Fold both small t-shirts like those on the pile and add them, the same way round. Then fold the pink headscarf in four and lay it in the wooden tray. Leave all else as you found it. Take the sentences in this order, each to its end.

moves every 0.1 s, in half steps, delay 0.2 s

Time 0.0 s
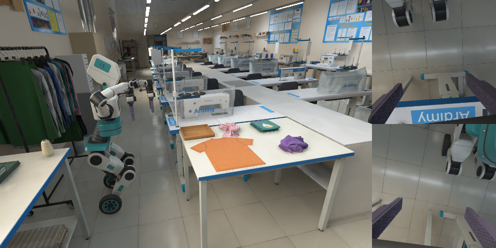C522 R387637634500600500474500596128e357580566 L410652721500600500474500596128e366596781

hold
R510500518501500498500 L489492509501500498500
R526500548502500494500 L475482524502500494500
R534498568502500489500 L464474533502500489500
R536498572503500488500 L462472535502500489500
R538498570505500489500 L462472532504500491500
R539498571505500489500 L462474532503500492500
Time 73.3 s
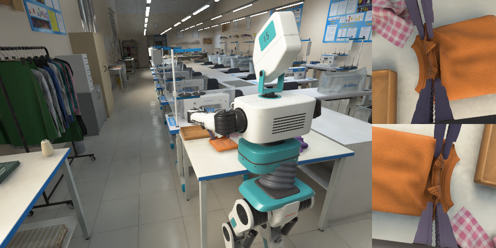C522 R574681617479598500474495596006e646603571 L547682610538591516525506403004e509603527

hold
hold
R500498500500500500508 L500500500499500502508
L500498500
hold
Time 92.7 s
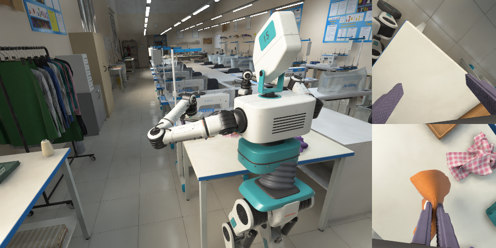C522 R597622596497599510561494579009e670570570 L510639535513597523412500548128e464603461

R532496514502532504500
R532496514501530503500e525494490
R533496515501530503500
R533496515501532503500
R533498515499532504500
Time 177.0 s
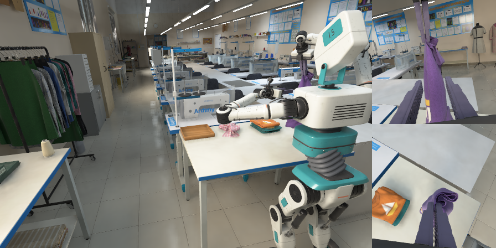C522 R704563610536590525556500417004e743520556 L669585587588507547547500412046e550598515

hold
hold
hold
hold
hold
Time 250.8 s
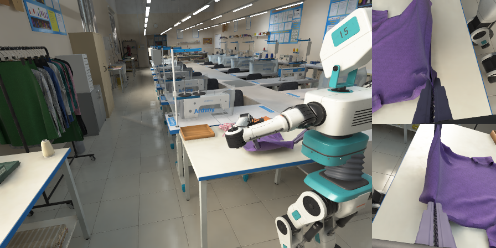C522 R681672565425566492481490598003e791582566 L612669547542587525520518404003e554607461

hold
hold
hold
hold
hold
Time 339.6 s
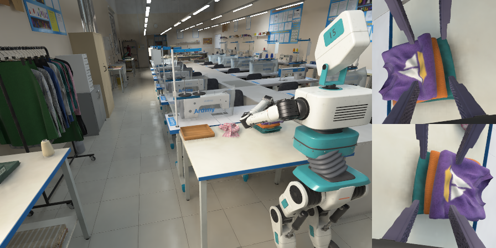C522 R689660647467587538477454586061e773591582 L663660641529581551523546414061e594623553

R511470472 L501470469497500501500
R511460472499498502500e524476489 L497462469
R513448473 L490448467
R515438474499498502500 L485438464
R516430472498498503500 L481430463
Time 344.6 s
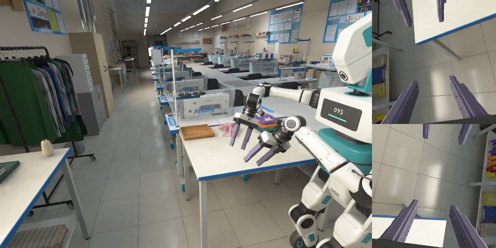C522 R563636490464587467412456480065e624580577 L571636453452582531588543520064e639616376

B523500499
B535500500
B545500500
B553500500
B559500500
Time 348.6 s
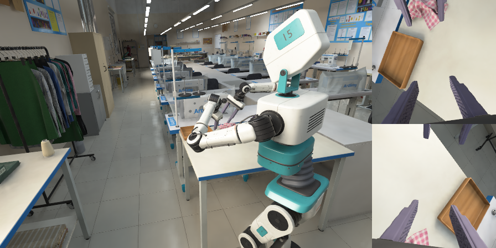C522 R564636597452587512436456563065e675580591 L538636570500583556564543437064e510615476

B505499434
B504500439
B504500444
B504500449
R498500499 B504500454
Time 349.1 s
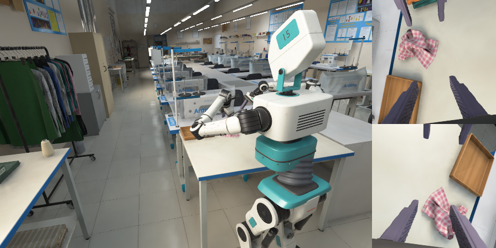C522 R603636612458587525457456579065e704580576 L570636594516583554543543421064e515615509

B503500460
L498500499 B502500467
B502500473
R497500501 L497500501 B502500480
L497500501 B501500487
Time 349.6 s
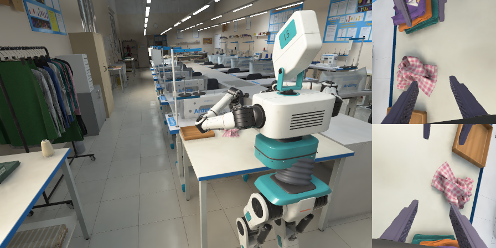C522 R627636615463587532471456585065e720580563 L591636603525583550529543415064e522616528

R497500501 B500500494
hold
hold
hold
hold
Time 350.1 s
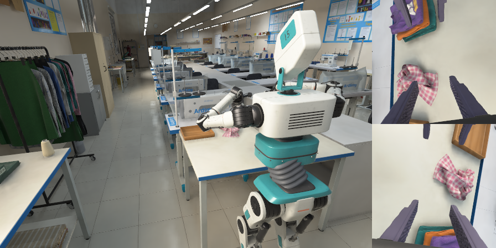C522 R633636615464587534475456586065e724580559 L597636605528583549525543413064e524616533

R509498497497500505497 L491506506501508510497
R519496493493500510500 L481512514501518517500
R523496494491498513500 L479514517501522520500
R522496493491498513500 L479514517501520520495
R520494492492500512500 L477516516501520520500
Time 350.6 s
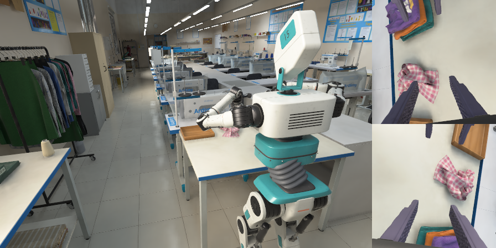C522 R635635615461587532476458587062e727581558 L595637606525584548516545412061e524614533

R518494490492500512497 L480518516500520522500
R518496490491498511500 L479518517500520522500
R518496490491498511500 L481518518501522520495
R515496488492498512500 L481522518501520520500
R515496488492500512497 L482522517503520521497
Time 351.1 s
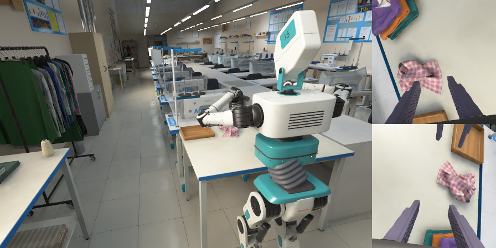C522 R639634613452584525480461590059e734583552 L589641611518588544492546412056e525610535

R513494487491500513500 L483522518503520521500
R512494489491498513500 L482522520501520520497
R510496488492498512500 L483524518501520520500
R509496487492500512500 L483524518501520520500
R508496484492500512500 L485524519501520520500
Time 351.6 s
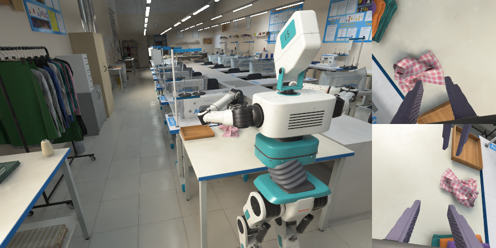C522 R644633609441579517483467593056e739586547 L584648616508590542463542417045e526607537

R508496484492498512496 L486526522500522522495
R505496484491498511500 L487526520500522522500
R503496485490498512500 L487526520501520520500
R501494484490498515500 L488526521502520518500
R501494484490500519500 L488528521501520517497
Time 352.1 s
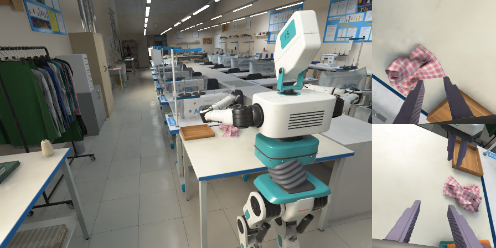C522 R646631605433574512485472595056e742588543 L580654621500591542442534426040e529605539

R499494480487500523500 L490530519499520516500
R497494479486500524500 L490532519498520513500
R497492479485500526500 L491534521498520513500
R497492479485498526500 L491536521496520514500
R497492479485498526500 L492538519496520514500
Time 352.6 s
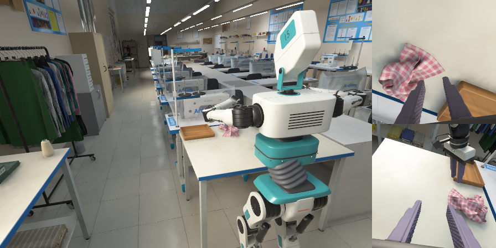C522 R646630600420560503489481598052e745591538 L576663627493590542422521441037e533605541

R497492479485500526500 L491538521498520513496
R495492478488500526500 L491540521498520513500
R497492476488500526500 L493542522498520513500
R495492475485500526500 L496542521498520513500
R493492478486498524500 L494540520498520513500
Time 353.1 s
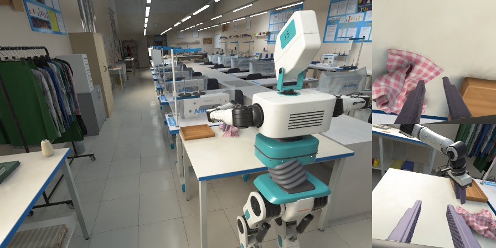C522 R645627595409541496492491599052e748594534 L574673632489590541411510455037e540607543

R496496488493498514500 L494524513
R498498496497500505500
L500500500500500500500
hold
hold
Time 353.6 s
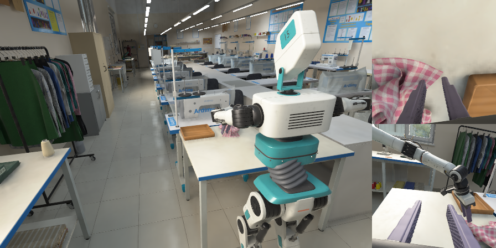C522 R644626590403522493493500600052e748597532 L573682637486590541405500469033e546609544

hold
L502506501
L499518504
L499518504
L499504502
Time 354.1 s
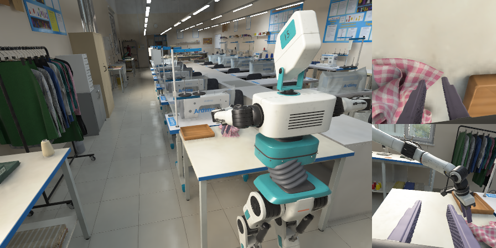C522 R644626590403522493493500600052e748597532 L573682637486590541405500469033e546609544

hold
L499500502
L499504502
L500506500
L501506498
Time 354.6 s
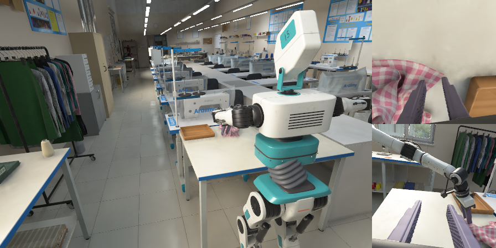C522 R644626590403522493493500600052e748597532 L572684638486590541405500469033e548610544

L501506498
L502506501500500500495
hold
L500504500
hold
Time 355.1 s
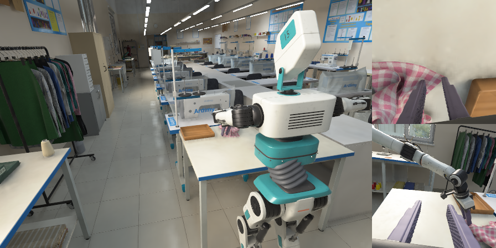C522 R644626590403522493493500600052e748597532 L573686638486590541405500469033e548610544

L498504499
hold
L500504500500500500495
L502504501
L503504499500500500496
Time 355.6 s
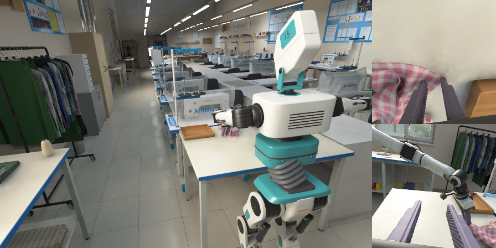C522 R644626590403522493493500600052e748597532 L573687638486590541405500469023e549611544

L503506499
L502506501500500500496
hold
L503508499498500499496
L503506499
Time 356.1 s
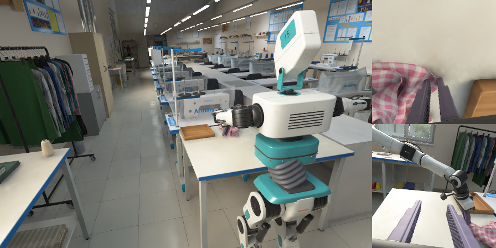C522 R644626590403522493493500600052e748597532 L573687638486590542405500468015e549611544

L503506499500500500497
L503506499
L503508499500500500497
L503508499
L503506499
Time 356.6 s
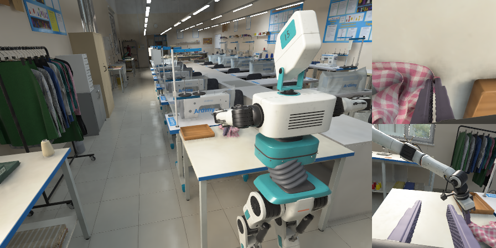C522 R644626590403522493493500600052e748597532 L574687638486590542405500468002e550611544

L503508499
L503508499
L503508499
L503506499
hold
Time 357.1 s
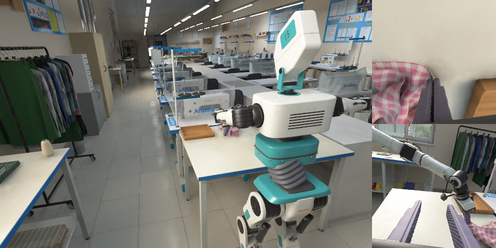C522 R644626590403522493493500600052e748597532 L574687638486590542405500468002e550611544

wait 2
L504490493499494494500
L506472487498488489500
L503458488499484487500
L503454485499484487500
L503454485499484487500
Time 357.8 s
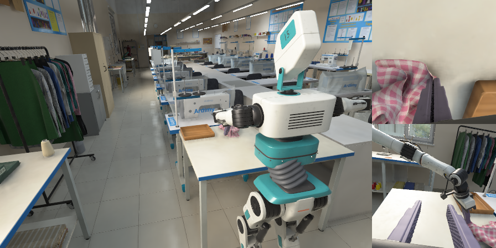C522 R644626590403522493493500600052e748597532 L575684637488590541407504464002e548610544

L504454486499484487500
L506452487499484487500
L504452486499484487500
L505450484497484486500
L504448483494482484500
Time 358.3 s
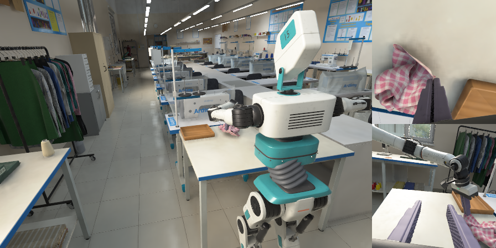C522 R644626590403522493493500600052e748597532 L576672634492592539414513452002e540605544

L507446483493482481500
L508444484492480480500
L508442484490480479500
L509440482490480479500
L511436483490480479500
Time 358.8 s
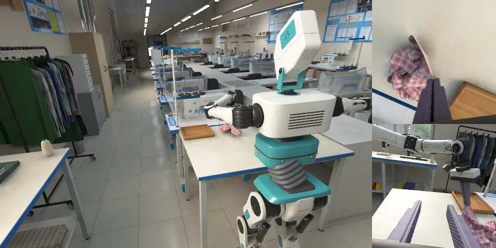C522 R644626590403522493493500600052e748597532 L578656629501594534428525435002e535600543

L511434483490480479500
L508434484490480479500
L509434482489480481500e501480503
L511432483489480481500e502482501
L512432482490480479500
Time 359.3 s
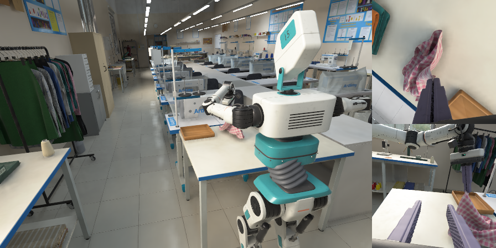C522 R644626590403522493493500600052e748597532 L580640624513595528445530422002e533594543

L510430481490480479500
L510430481490480479500
L510430481490480479500
L510430481490482479500
L510430478490482479500
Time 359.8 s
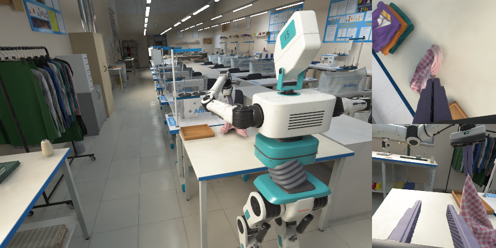C522 R644626590403522493493500600052e748597532 L583619619529593522470531410002e532588543

L510430478493484478500
L508430477494486477500
L507430476494488477500
L508430474494488477500
L506430473494488477500
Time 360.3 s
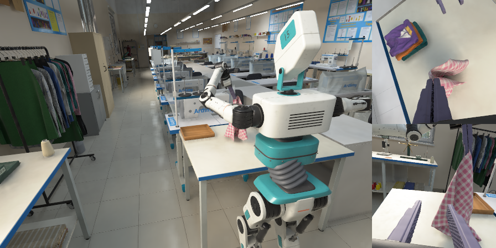C522 R644626590403522493493500600052e748597532 L586599613544587521492527404002e529582542

L504428472495488475500
L503426471495488475500
L504428469494488477500e488498492
L502428468494488477500
L500428467495490475500
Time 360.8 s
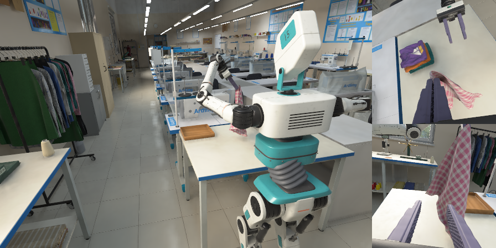C522 R644626590403522493493500600052e748597532 L587581606559577523507523403002e525579539

L499426468495488475500
L499426466494488477500
L500424464494488477500
L498424463495488475500
L495426463495488475500
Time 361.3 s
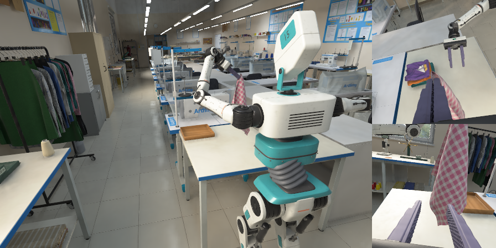C522 R644626590403522493493500600052e748597532 L588559596573562527524513404002e520578537

L495424463494490477500
L497428465495490478500
L498456477497494486500
hold
hold
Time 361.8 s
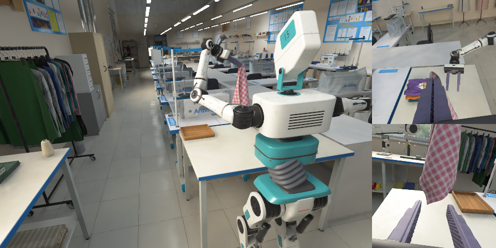C522 R644626590403522493493500600052e748597532 L587538586582546534537502407002e516574533

hold
hold
hold
hold
hold
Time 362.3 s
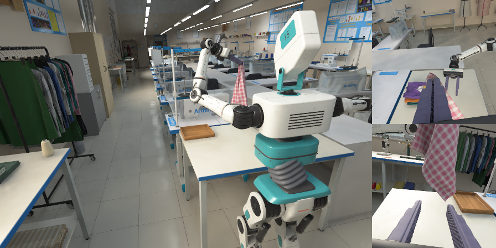C522 R644626590403522493493500600052e748597532 L587536585583545534537501407002e516574533

hold
hold
hold
hold
hold
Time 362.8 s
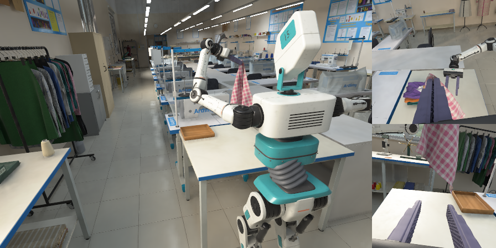C522 R644626590403522493493500600052e748597532 L587537585583545534537501407002e516574533

hold
hold
hold
hold
hold
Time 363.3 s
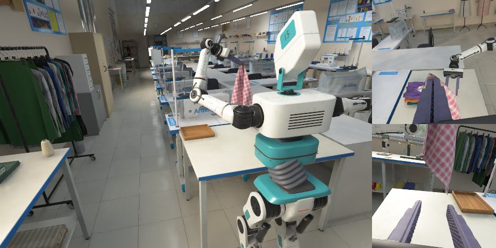C522 R644626590403522493493500600052e748597532 L587537585583545534537501407002e516574533

hold
hold
hold
hold
hold
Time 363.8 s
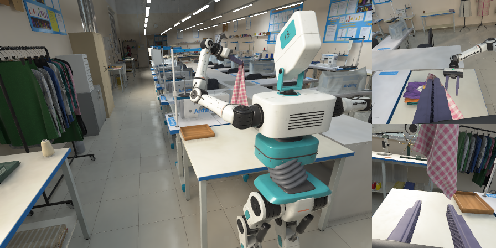C522 R644626590403522493493500600052e748597532 L587537585583545534537501407002e516574533

hold
hold
hold
hold
hold
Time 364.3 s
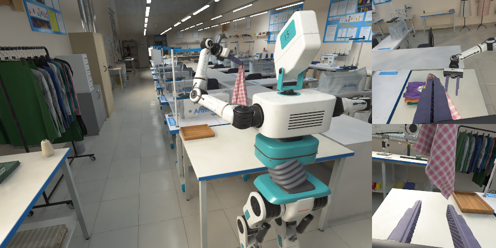C522 R644626590403522493493500600052e748597532 L587537585583545534537501407002e516574533

hold
hold
hold
hold
hold
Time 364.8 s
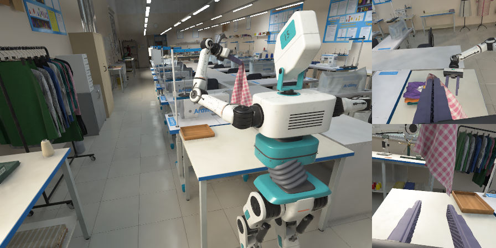C522 R644626590403522493493500600052e748597532 L587537585583545534537501407002e516574533

hold
hold
hold
hold
hold
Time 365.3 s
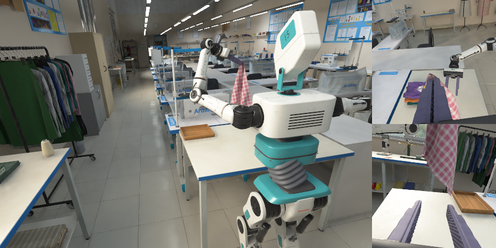C522 R644626590403522493493500600052e748597532 L587537585583545534537501407002e516574533

hold
hold
hold
hold
hold
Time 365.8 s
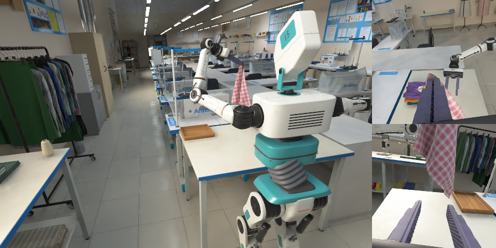C522 R644626590403522493493500600052e748597532 L587537585583545534537501407002e516574533

hold
hold
hold
hold
hold
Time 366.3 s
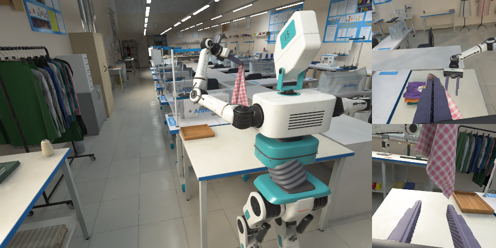C522 R644626590403522493493500600052e748597532 L587537585583545534537501407002e516574533

hold
hold
hold
hold
hold
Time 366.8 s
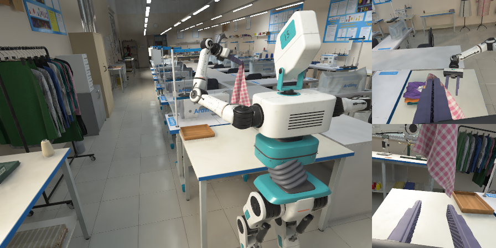C522 R644626590403522493493500600052e748597532 L587537585583545534537501407002e516574533

hold
hold
L500500500500498500500
R502498497500502500500 L499504502500492500500
R502496494502504501500 L497510505498486499500
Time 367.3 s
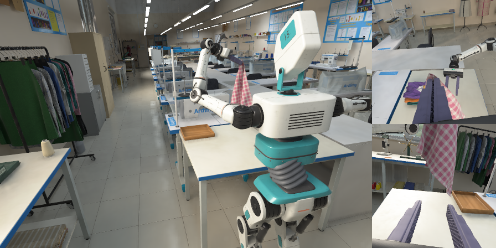C522 R644626590403522493493500600052e748597532 L587537585583545534537501407002e516574533

R500496493501504503500 L497512505499484497500
R502496494499504502500 L497512505501484498500
R503496492500504500500 L497510505500484500500
R503494492502504501500 L497510505500482500500
R500494493501504503500 L497510505500482500500
